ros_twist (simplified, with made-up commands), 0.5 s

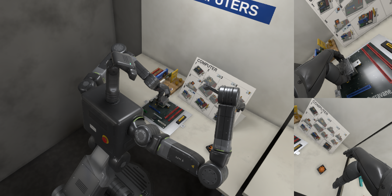R 341 -444 334, 0 0 -100, 100 0 0, 96, tips 15 -12 123, 21 106 124, 4 106 125, -13 107 122, -28 104 102. L 441 3 65, -2 2 -100, -100 1 2, 51, tips 16 -13 125, 25 -79 125, 7 -79 125, -10 -43 56, -22 -42 51. Base. Camera -424 -666 1110, 53 49 -69, 69 -72 1

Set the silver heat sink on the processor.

right_twist: {linear: {x: 0.000, y: 0.000, z: 0.000}, angular: {x: 0.00, y: 0.00, z: 0.00}}
right_gripper: {position: 0.096}
right_thumb: {thumb_x: 0.000, thumb_y: 0.000, thumb_z: 0.000}
right_index: {index_x: 0.000, index_y: 0.000, index_z: 0.000}
right_middle: {middle_x: 0.000, middle_y: 0.000, middle_z: 0.000}
right_ring: {ring_x: 0.000, ring_y: 0.000, ring_z: 0.000}
right_little: {little_x: 0.000, little_y: 0.000, little_z: 0.000}
left_twist: {linear: {x: 0.001, y: -0.001, z: -0.014}, angular: {x: 0.00, y: 0.00, z: 0.00}}
left_gripper: {position: 0.037}
left_thumb: {thumb_x: 0.000, thumb_y: 0.000, thumb_z: 0.000}
left_index: {index_x: 0.000, index_y: 0.000, index_z: 0.000}
left_middle: {middle_x: 0.000, middle_y: 0.000, middle_z: 0.000}
left_ring: {ring_x: 0.000, ring_y: 0.000, ring_z: 0.000}
left_little: {little_x: 0.000, little_y: 0.000, little_z: 0.000}
cmd_vel: {linear: {x: 0.000, y: 0.000}, angular: {z: 0.000}}
